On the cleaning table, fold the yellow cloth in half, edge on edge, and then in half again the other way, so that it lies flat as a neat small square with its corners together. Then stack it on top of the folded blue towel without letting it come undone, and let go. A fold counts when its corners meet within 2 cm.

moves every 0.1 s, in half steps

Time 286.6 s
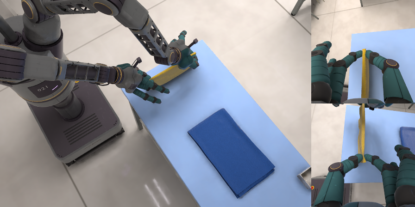C568 R475866425557578528555490417001t500485731i537624732m500514734r463624732e370706366 L535867464544576547555519419001t500520732i537376732m500491734r463376732e450698424

R525542451t500521490m500465482 L526536457t500474488i500501500m500536480r500501500
R526546448t500524489i500501500m500462480 L526540457t500472487m500540477
R528548447i500501500 L527542455
R528548447 L528540456t500474488m500536480
R528548447r500501500 L528540456t500472487m500540477
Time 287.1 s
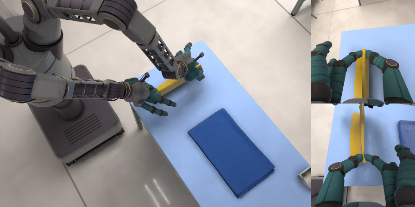C568 R483879412556578529555490417001t500485731i537624732m500515734r463624733e372721356 L543879452543576548555520419001t500520732i537377733m500491734r463377732e456711418

R527548450 L527540455i500499500
R529546449 L526538457
R528544447 L526536457r500499500
R525538451 L526528460
R521530456 L523522464
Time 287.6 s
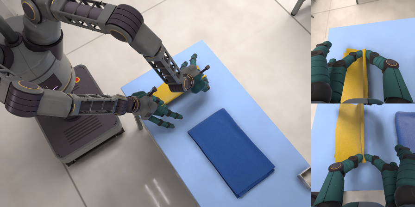C568 R491892399556578529556491417001t500485731i537624732m500515734r463625733e372738348 L550890440543576548555520419001t500520732i537376732m500491734r463376732e460725415

R520522459 L521518468
R521520460 L520514466
R519518461 L519512469
R516514468t500523489i500501500m500463480r500500499 L517510474i500499499m500539478
R510504478t500508494i500511495m500479488r500510495 L511506482t500487492i500489495m500520487r500490495
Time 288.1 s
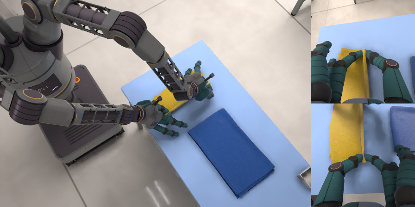C568 R497897390556577529556490417001t500485731i537625732m500515734r463624732e372748345 L556895432543576548555520419001t500520732i537375732m500491734r463375732e462733414

R502500487t500481500i500522488m500512498r500522488 L507498492t500514499i500475486m500484498r500475486
R502496487t500471502i500536476m500535501r500529483 L503494494t500529500i500471482m500462500r500470482
R502496487t500460502i500527481m500541502r500525484 L502494492t500534501i500474482m500454502r500475483
R506496487t500468501i500518486m500530502r500519485 L505496485t500527501i500482486m500467502r500482486
R508496486t500476499m500511500r500511491 L509494483t500513500m500487500
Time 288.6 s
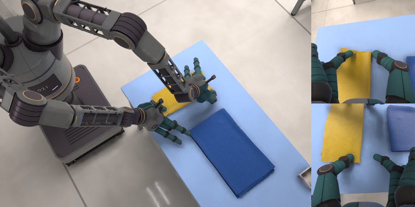C568 R499897386557577528555490417077t500447732i537663708m500553734r463659711e371750344 L558894429544576548555519418076t500552732i537339709m500447735r463339709e462735414

R510494481t500484499r500506495 L510492481t500508500
R510490478r500506494 L510490478t500505500
R512484477t500495500r500503497 L512484477
R513478479t500500501 L512478477t500499500
R511470480t500506501 L513472479e498504497
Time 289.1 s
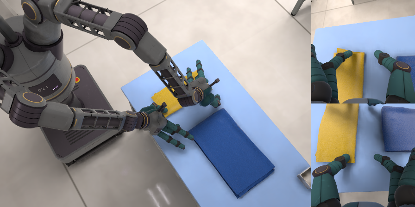C568 R503894381557577529555490417089t500435731i537664707m500553734r463665706e371751343 L562891423544576547555519418082t500557732i537336707m500447734r463336707e463736414

R509462479t500509501 L511462482
R494448478 L504446491
R477438476t500505500 L495432499499504498500
R461426467502498499500 L480424509497514499500
R450420457503494498500 L466430517497524499500
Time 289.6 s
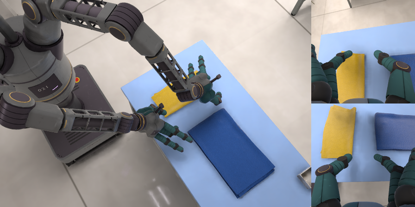C568 R499879373558577528555489417081t500444732i537664707m500553734r463664706e365740339 L561876422548576543548518414081t500556732i537336707m500447734r463336707e459723416

R440424447507488496500 L456456523496530498500
R434434445511486496500 L451484523495532499500
R441450449514484497500 L457498522497526499500e467474470
R448464458514484497500 L465498520498520501500e475486473
R453470462513486495500e430554441 L469498518500518500500e495488503
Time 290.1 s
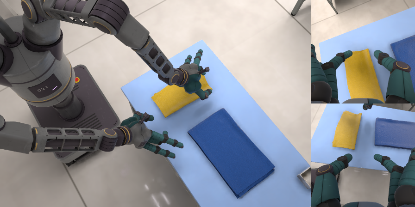C568 R484865361556572541564493424081t500444732i537664707m500553734r463664706e343737321 L551873426558577525524513404080t500556732i537336707m500447734r463336707e450707412

R450468462513486495500e430556446 L467498526500520500500e516480544
R445466460513484495500 L464500525498522501500e529480571
R442464455515484494500 L464500521496524500500e534480589
R434462448517482493500 L459500521494528501500
R428458442518480492500 L456498523493532500500
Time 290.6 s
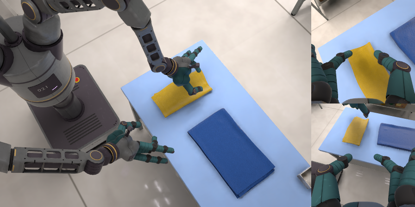C568 R471856351554565554573497432081t500444732i537664707m500553734r463664706e324746308 L542874431563577512504512401080t500556732i537336707m500447734r463336707e456701432

R430458446517480493500 L454496524491536500500
R440464456515482494500 L452498525491536500500
R454474468514486497500 L456500528491536500500
R467482475511490499500 L456500528491536500500
R480490486506494499500 L456500528491536500500
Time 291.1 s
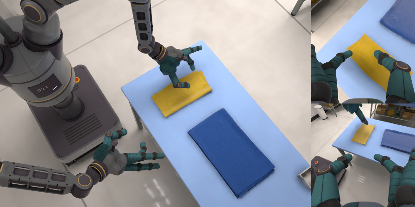C568 R457848340548556568582499442081t500444732i537664707m500553734r463664706e313754303 L530874436564576488472508404080t500556732i537336707m500447734r463336707e462698459

L455498526491536500500
L455498526491538500500
L458498527490538499500
L457498529490536499500e503516586
L456498528491536500500
